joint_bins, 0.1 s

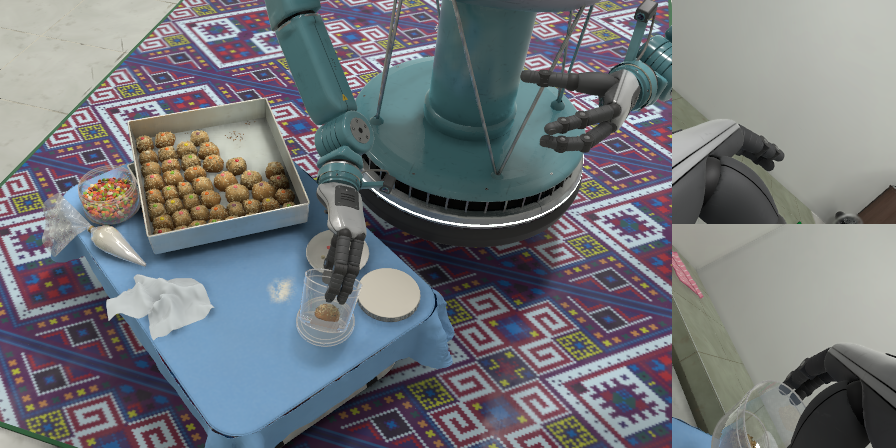R joints 24 15 -51 64 -107 -38 117, 519 -120 108, 62 -6 -78, 74 38 56, 73, tips 15 3 124, 21 91 126, 4 91 126. L joints -14 34 -27 114 16 29 81, 371 97 358, 31 -95 2, -95 -31 -1, 96, tips 15 12 123, 21 -106 124, 4 -106 125. Torso joints 24. Camera 1102 39 851, -67 -18 -72, -28 96 2

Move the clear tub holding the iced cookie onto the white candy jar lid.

124 129 132 136 136 138 116 154 128 128 128 128 128 128 128 128 128 128 128 128 128 128 128 128 255 128 128 128 128 128 128 128 128 128 128
